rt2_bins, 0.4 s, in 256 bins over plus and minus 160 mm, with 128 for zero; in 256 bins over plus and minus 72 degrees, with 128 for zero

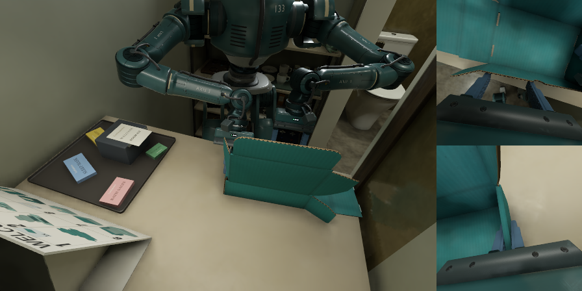R 476 -113 33, 56 -15 -81, -26 -97 0, 9. L 421 71 65, 23 -7 -97, -26 -96 1, 75. Base. Camera 913 -196 529, -74 8 -67, 7 100 4

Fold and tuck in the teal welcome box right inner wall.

0 128 128 116 128 128 129 201 133 127 128 128 128 128 80 128 128 128
